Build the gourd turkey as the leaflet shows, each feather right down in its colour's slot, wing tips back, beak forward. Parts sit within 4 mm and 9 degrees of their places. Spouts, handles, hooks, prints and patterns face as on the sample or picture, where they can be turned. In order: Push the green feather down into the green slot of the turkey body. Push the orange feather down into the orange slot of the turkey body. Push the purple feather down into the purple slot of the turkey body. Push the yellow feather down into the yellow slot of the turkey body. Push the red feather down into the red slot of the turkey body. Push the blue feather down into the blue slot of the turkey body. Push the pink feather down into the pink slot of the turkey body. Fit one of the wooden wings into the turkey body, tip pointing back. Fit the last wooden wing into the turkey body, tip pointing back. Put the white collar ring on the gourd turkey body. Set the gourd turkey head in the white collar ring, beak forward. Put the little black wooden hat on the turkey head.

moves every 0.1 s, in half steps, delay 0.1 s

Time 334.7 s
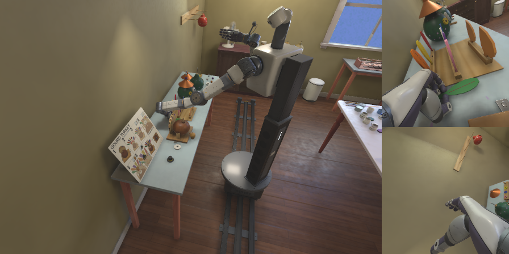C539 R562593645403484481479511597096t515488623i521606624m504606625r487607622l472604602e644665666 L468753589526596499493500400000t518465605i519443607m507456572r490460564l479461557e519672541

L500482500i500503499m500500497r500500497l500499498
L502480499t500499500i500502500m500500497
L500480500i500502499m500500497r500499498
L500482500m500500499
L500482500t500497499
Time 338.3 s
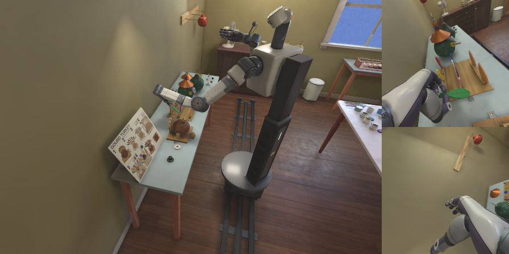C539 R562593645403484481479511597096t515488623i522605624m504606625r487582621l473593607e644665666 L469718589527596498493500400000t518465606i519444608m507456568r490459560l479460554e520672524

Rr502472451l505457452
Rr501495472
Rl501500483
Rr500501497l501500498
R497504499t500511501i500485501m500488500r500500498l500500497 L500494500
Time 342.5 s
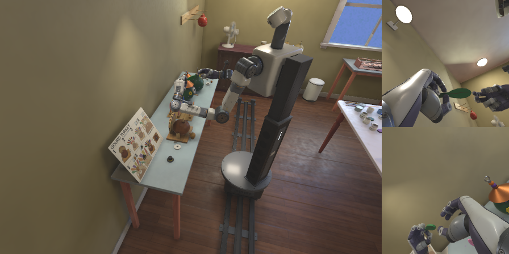C539 R523660608424500435435497576022t515528624i524566625m506565625r490540566l478539559e650685646 L496660586534498594511599498000t518465606i519444608m507456568r490459560l479460554e559697534

R473500467498508501500
R470498465498510501500
R469498468
R469500474e470500470
R470500478e467490487
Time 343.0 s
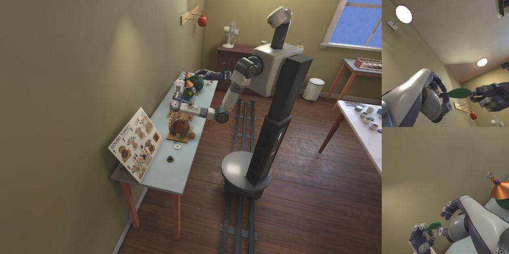C539 R517660602421499439439498579022t515528624i524566625m506565625r490540566l478539559e644689636 L496660586534498594511599498000t518465606i519444608m507456568r490459560l479460554e559697534

R470500478e466486498
R470500476e468486497
R473500479e472488496
R483500486e482492495
R494500495e494496500
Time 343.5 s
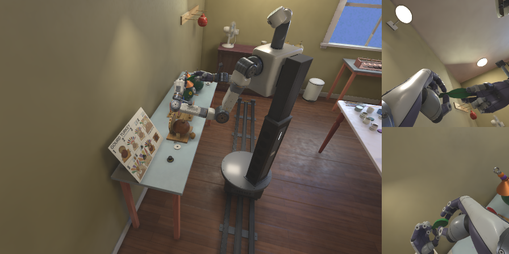C539 R510660597421499439439498579022t515528624i524566625m506565625r490540566l478539559e636686633 L496660586534499594511599497000t518465606i519444608m507456568r490459560l479460554e559697534

hold
Rt500506500i500495500m500495500
hold
Ri500495500
Rt500505500i500494500m500495500
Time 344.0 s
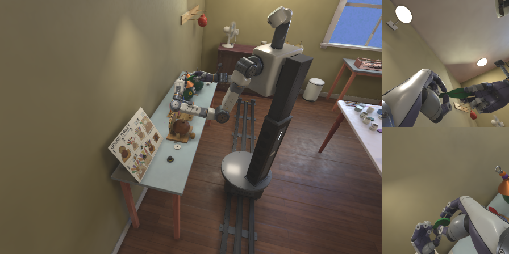C539 R509660596421499439439498579015t515532625i524562626m506562625r490540566l478539559e635685633 L496660586534499594511599497000t518465606i519444608m507456568r490459560l479460554e559697534

Rt500505500i500495500m500495500
Rt500505500i500494500m500495500
Rt500505500i500494500m500495500
Rt500502500i500494500m500495500
Rt500504498i499498499m500499499
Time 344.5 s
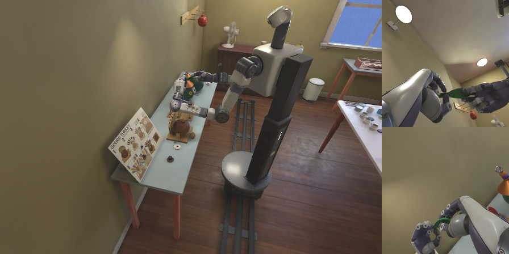C539 R509660596421499439439498579003t515537625i524555626m506555626r490540566l478539559e635685633 L496660586534498594511599497000t518465606i519444608m507456568r490459560l479460554e559697534

Rt501511496i498496498m500497498r500500498l501501498
Rt502518493i498495496m500495496r500500497
Ri498493497l501501497
Rt502516494i499492497m499493496r500500497
Rr500500497l501500498 L500500500
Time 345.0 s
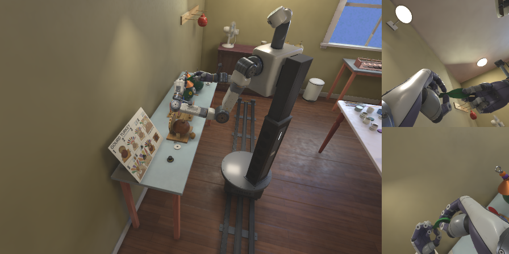C539 R509660596421499439439498579000t515539624i523555625m507555625r490540564l479540557e635685633 L496660586534499594511599497000t518465606i519444608m507456568r490459560l479460554e559697534

Rl500500498
Ri498492497r500500497l500500498
hold
Rr500501497l500501498
Lt500499499i500501500
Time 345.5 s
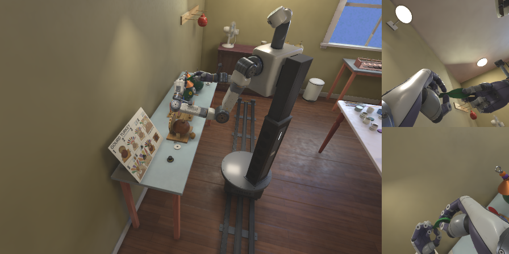C539 R509660596421499439439498579000t515539624i524554626m506555625r490540560l478540554e635685633 L496660586534498594511599498000t518465606i519444608m507456568r490459560l479460554e559697534

Lt499500500i500501500
Rr500501498l500501498 Lt500502500i500498500
Lt500505501i499495500
Lt500509501i499490500m500500502r500500502l500500501
Ll500500502
Rr500502499 Lt500503500m500500505l500500503
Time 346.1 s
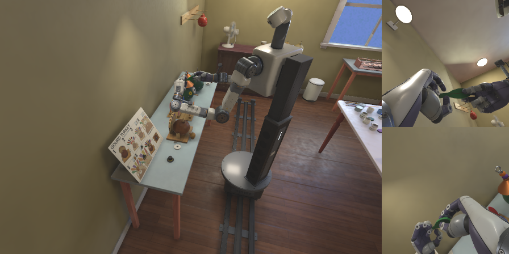C539 R509660596421499439439498579000t515539624i524554626m506555625r490541557l478542551e635685633 L496660586534498594511599498007t517469607i518439608m507456568r490459560l479460555e559697534

Lt500500499r500500502l500500502
L498500494m500500504r500500502l500500502
L495500483
L489500470r500500502l500500501
L486500460r500500502
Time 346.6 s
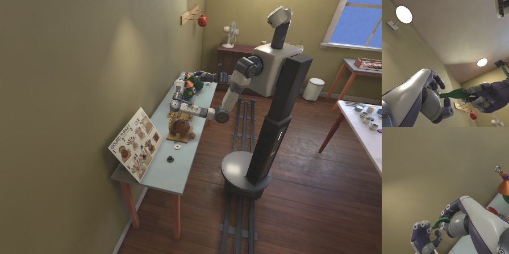C539 R509660596421499439439498579000t515539624i524554626m506555625r490543556l478542551e635685633 L496660585534499594511599497012t517473606i518434608m507456574r490459563l478460558e558697534

L485500457l500501501
L484502455
L485500459r500500501
L487500464501500502500l501500501
L491500478
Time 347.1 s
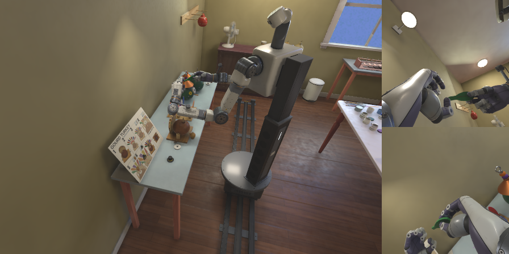C539 R509660596421499439439498579000t515539624i524554626m506555625r490543556l478542551e635685633 L492661575534498594511599498012t517473606i518434608m507456574r490459565l478461559e555696529

L495500489
hold
hold
R506498513504500492500e497480539 L499502503491500499500
R513498527508500485500e495456579 L495502506482498497500
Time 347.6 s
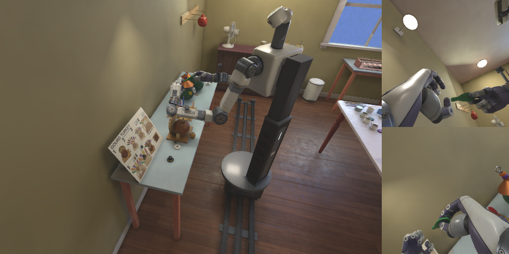C539 R509660596421499439439498579000t515539624i524554626m506555625r490543556l478542551e635685633 L491661572534499594511599498012t517473606i518434608m507456574r490459566l479461560e554695528

R523496547515502474500e495430612 L490504509472494498500
R528498558517502467500e497418614 L490504514466492498500
R532496561520502464500e501410606 L488506514461490497500
R532498563522502462500 L488504514459490496500
R532496561522502462500 L488504514459490496500
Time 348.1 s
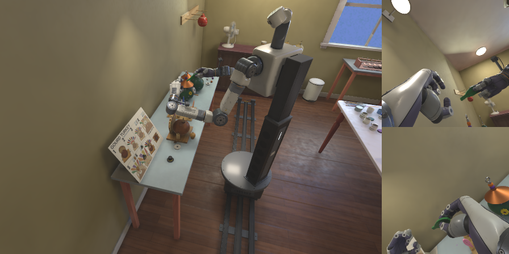C539 R514660606422521441440501580000t515539624i524554626m506555625r490543556l478542551e635671655 L489662574530519594513596477012t517473606i518434608m507456574r490459566l479461560e553694521

R530498562522502462500 L488504514459490496500
R528496563522502462500 L488506516459490496500
R528498563522502462500e501410552 L488506516459490496500
R530496562522502462500e502410546 L486506517459492496500
R530498562522502462500i498491496m500493497e503418537 L486506517461492495500
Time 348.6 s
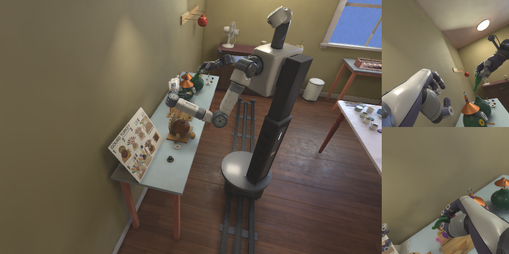C539 R522661621432554450443505582000t515539624i524554626m506555625r490543556l478542551e635650671 L486665578524548584520583447012t517473606i518434608m507456574r490459566l479461560e550690511

R530498562522502462500e500424527 L487506519461490495500
R528500563522502462500e498426521 L489506518459490496500
R528498563522502462500e496432516 L487506519460490498500
R527498561520502462500e495440510 L486506517460492498500
R527500561520502462500 L487506519461490497500
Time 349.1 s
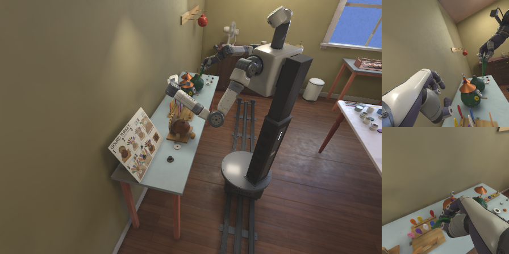C539 R529661635450578462446507584000t515539624i524554625m507555625r490543556l478542551e636632678 L483667581521570568527562427012t517473606i518434608m507456574r490459566l479461560e543683502

R525502559520502462500 L486506517461490495500
R522500550518502469500 L490506516468492497500
R516500537514502477500 L491504511476496497500
R508500519 L496502508487498498500
R502500508503500495500
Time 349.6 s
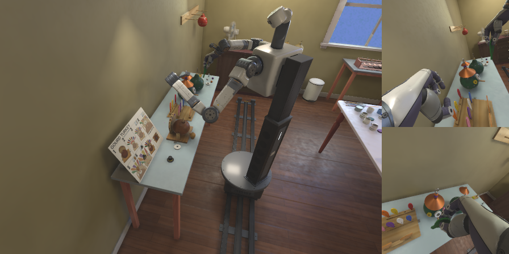C539 R536662650475594476450508586000t515539624i524554625m507555625r490543556l478542551e634622679 L480669584520588544534536413012t517473606i518434608m507456574r490459566l479461560e534673497

L500500500
hold
hold
B499501502
B497503509
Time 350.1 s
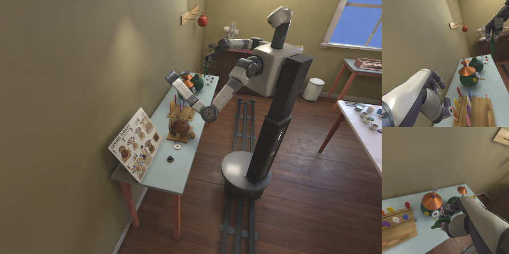C539 R536662651477595478450508586000t515539624i524554625m507555625r490543556l478542551e634622678 L480669584520588542534534412012t517473606i518434608m507456574r490459566l479461560e533672497

B494507519
B491512531
B487516541
B484520550
B482525559
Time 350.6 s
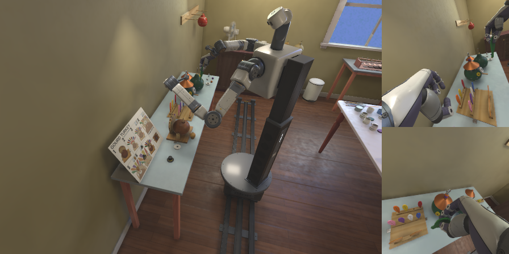C539 R527662638479595476443508582000t515539624i524554625m507555625r490543556l478542551e623622672 L477669567517589543541534415012t517473606i518434608m507456574r490459566l479461560e536672483

B482529566
B481532572
B480536578
B481540581
B484543584
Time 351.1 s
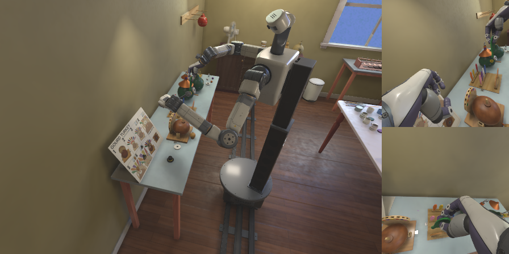C539 R503662585486595471424509564000t515539624i524554625m507555625r490543556l478542551e590622648 L473669504505588546562534429012t517473606i518434608m507456574r490459566l479461560e551672444

B486544585
B488544584
B491544583
Rt503515495i498492497m499492496 B494543580
B497540575
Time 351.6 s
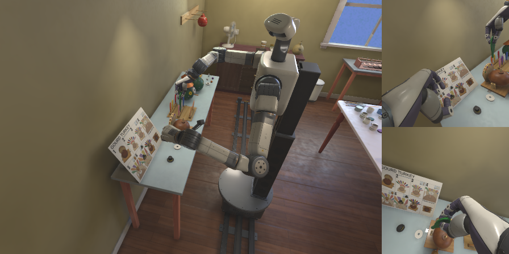C539 R488662528495595468409508541000t515539624i524554625m507555625r490543556l478542551e552622607 L481669441492588546579534449012t517473606i518434608m507456574r490459566l479461560e576672400

B499537570
B501532563
B503527554
B503523546
B502518536
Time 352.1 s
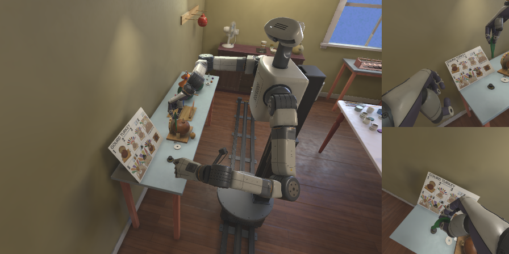C539 R484662473503595468402508517000t516539624i525554625m507555625r490543556l478542551e527622569 L499670387480588543589534471012t517473606i518434608m507456574r490459566l479461560e599672374

B502513526
B502507515
hold
hold
hold
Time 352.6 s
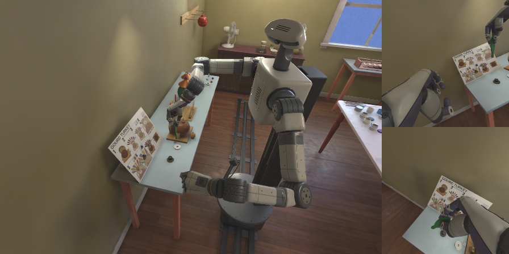C539 R484662459505595469401508510000t516539624i525554625m507555625r490543556l478542551e519622555 L505670374478588541591534477012t517473606i518434608m507456574r490459566l479461560e607672366

hold
hold
hold
hold
hold
